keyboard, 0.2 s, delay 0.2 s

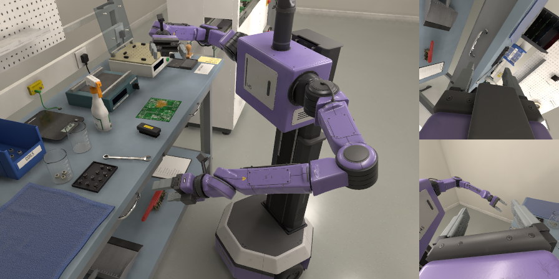R -146 461 1129, 28 7 -96, -95 -14 -28, 94. L -143 721 702, -86 43 27, -49 -84 -23, 66. Camera 907, 0 60 80, 100 1 0

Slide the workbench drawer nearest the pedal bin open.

L> a11 f31 w11 k5 e2 j2
